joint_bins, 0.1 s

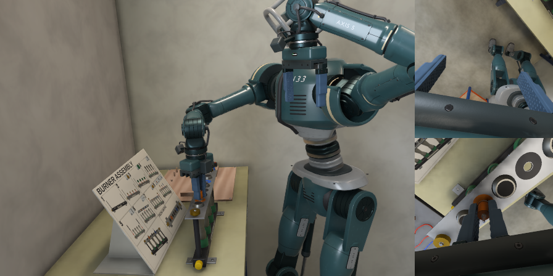R joints 75 7 -81 78 -106 94 129, 475 25 175, 0 0 -100, -87 -50 0, 15. L joints 146 71 -103 119 127 -115 54, 290 308 475, 1 0 -100, 0 -100 0, 110. Torso joints 478. Base. Camera 842 1045 615, -36 -90 -24, -92 39 -8

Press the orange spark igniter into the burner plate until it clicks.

126 128 127 126 127 126 127 0 128 128 128 128 128 128 127 255 128 128 128 128
